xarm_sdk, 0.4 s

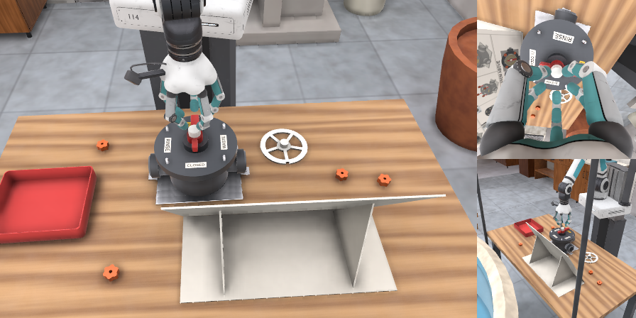R 424 159 193, 0 1 -100, -89 45 0, 40, tips 0 -28 146, 27 -9 147, 17 22 146, -16 23 146, -26 -9 147. Camera 969 345 724, -64 -11 -76, -17 99 1
arm.set_servo_cartesian([424.1, 159.5, 193.3, 179.8, 0.3, -116.7])
arm.set_gripper_position(216)
arm.move_thumb(0.0, -28.2, 146.5)
arm.move_index(27.0, -8.6, 146.5)
arm.move_middle(16.7, 22.5, 146.2)
arm.move_ring(-16.3, 22.9, 146.4)
arm.move_little(-26.5, -8.9, 146.8)

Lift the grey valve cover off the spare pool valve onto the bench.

arm.set_servo_cartesian([424.5, 158.0, 188.5, 179.9, 0.0, -116.7])
arm.set_gripper_position(226)
arm.move_thumb(0.0, -30.7, 147.5)
arm.move_index(28.9, -9.5, 147.5)
arm.move_middle(18.3, 24.6, 147.2)
arm.move_ring(-17.7, 24.9, 147.5)
arm.move_little(-28.9, -9.3, 147.8)
